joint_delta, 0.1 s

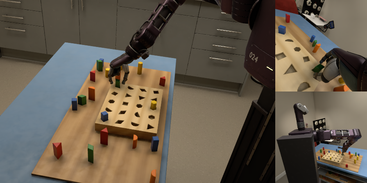R joints 76 89 -123 106 12 -17 97, 382 -402 66, 7 19 -98, 97 -25 2, 20, tips 13 17 104, 13 63 105, 6 37 55, -9 36 49, -19 34 44. Torso joints 775. Base. Camera 676 475 675, -33 -75 -58, -93 35 8

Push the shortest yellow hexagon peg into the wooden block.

R511514506500565507430503t500497500i500501500m500499506r500499505l501499504 B500500500
